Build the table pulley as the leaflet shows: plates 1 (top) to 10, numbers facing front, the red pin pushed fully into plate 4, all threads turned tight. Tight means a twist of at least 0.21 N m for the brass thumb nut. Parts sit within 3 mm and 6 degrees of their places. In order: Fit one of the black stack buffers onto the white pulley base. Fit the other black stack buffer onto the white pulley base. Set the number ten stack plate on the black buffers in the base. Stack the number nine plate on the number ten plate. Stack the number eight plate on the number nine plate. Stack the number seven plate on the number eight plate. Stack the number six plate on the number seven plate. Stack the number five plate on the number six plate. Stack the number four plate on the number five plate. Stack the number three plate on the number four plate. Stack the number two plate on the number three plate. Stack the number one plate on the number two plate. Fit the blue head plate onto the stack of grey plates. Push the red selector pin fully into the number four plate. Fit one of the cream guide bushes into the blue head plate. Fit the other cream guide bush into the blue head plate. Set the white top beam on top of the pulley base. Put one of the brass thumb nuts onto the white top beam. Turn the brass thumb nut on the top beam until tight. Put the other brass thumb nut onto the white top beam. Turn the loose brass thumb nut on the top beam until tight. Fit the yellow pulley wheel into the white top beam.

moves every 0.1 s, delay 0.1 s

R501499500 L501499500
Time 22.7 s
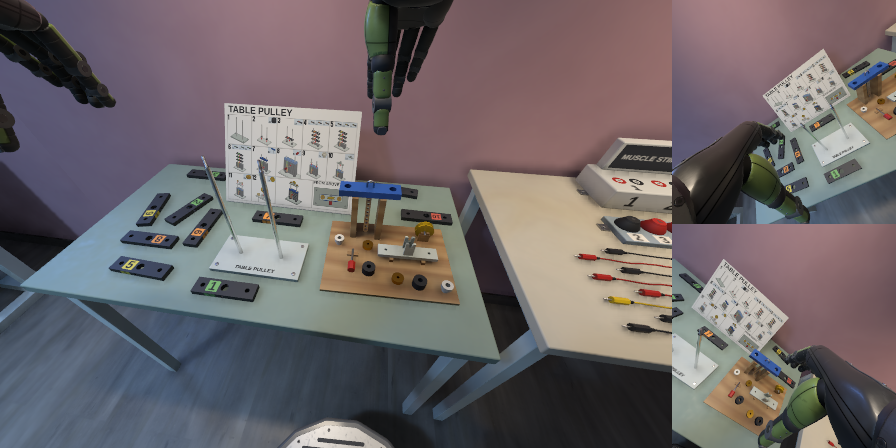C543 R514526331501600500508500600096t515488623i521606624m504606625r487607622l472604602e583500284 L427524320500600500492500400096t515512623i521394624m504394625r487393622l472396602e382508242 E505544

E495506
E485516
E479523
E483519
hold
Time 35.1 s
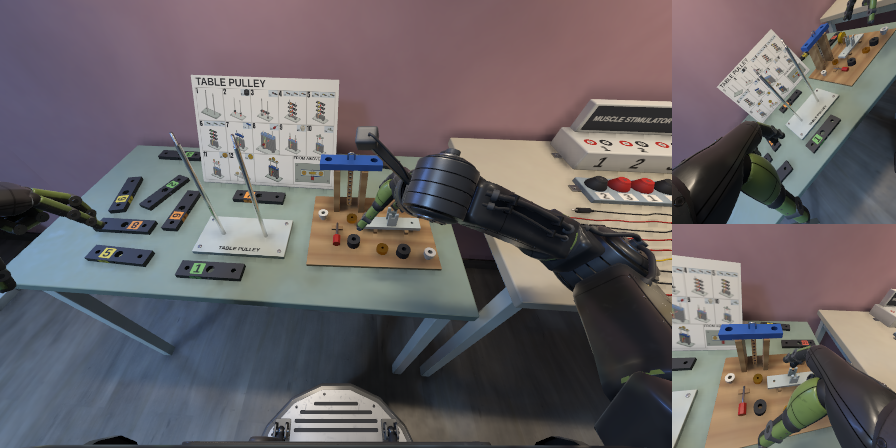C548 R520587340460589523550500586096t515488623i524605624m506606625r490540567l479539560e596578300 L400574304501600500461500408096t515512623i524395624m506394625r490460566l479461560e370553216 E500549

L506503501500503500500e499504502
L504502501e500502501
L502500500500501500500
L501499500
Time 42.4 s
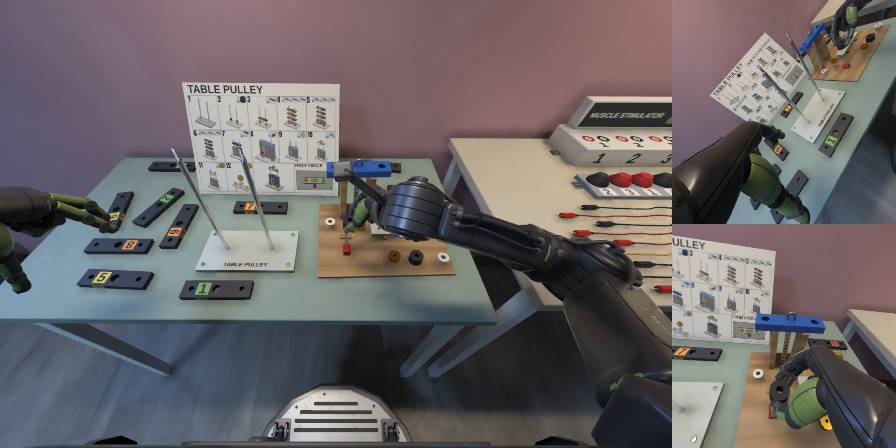C548 R508596341456588514531500595025t515525624i524565626m506564625r490540561l479539555e593581300 L401576305500600500457500410096t515512623i524395624m506394625r490460566l479461560e370554218 E500549

R469440504500482501500r500501497l500501498e474465522
R467442504500482501500l500501498
R464443504500482501500t501513497
R460448504500484501500t500512497r499501499l500501499
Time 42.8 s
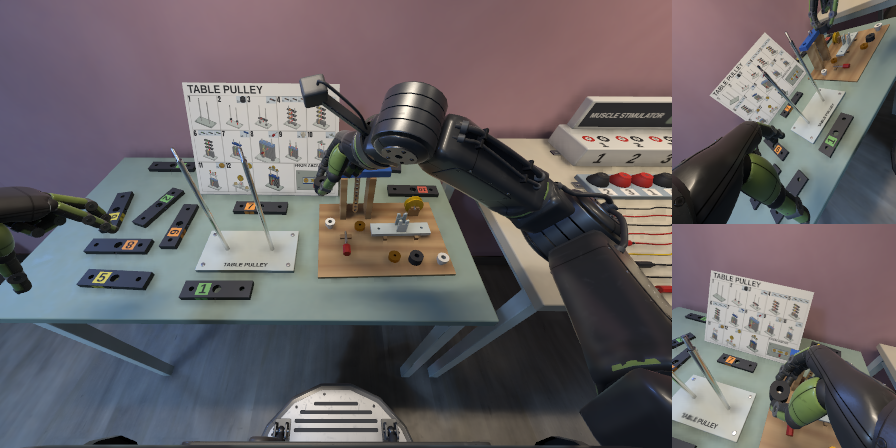C548 R492568342453588500500500600025t515525624i524565625m506564625r490541558l479541552e579562312 L402576305500600500457500410096t515512623i524395624m506394625r490460566l479461560e370554218 E500549

R456453504501485500500l500501499
R457462503501487500500t501513497r500501499
R463472502500489501500r500501499
R477486502500494501500t501514496i499493498
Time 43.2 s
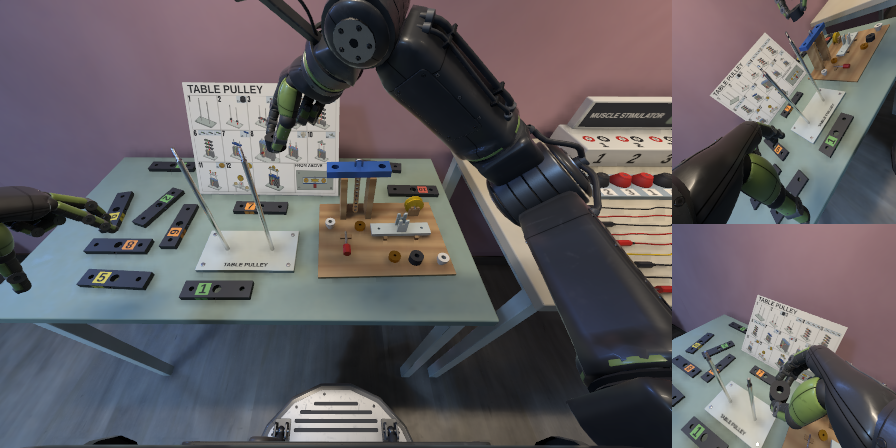C548 R475551343455589491481500598025t514525624i524565625m506564625r490541557l478542551e565552315 L402576305500600500457500410096t515512623i524395624m506394625r490460566l479461560e370554218 E500549

R490497501501497501500t501516496i499492498m500493497r500502499
Rt501514497i499493498m500493498
R501500500t501511497i499494498m500495498
hold
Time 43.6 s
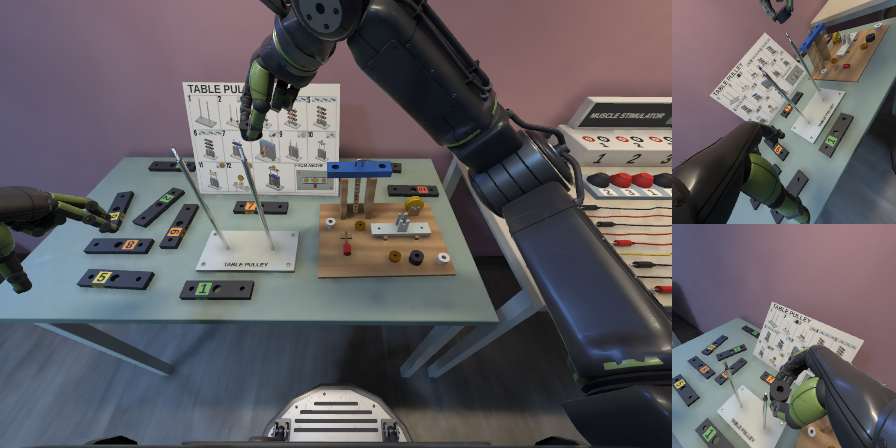C548 R469548344455588488474500597024t514525624i524565625m506565625r490543556l478542551e560550316 L402576305500600500457500410096t515512623i524395624m506394625r490460566l479461560e370554218 E500549

Ri499494499
R500500499
R496501498
R491502496501500501500
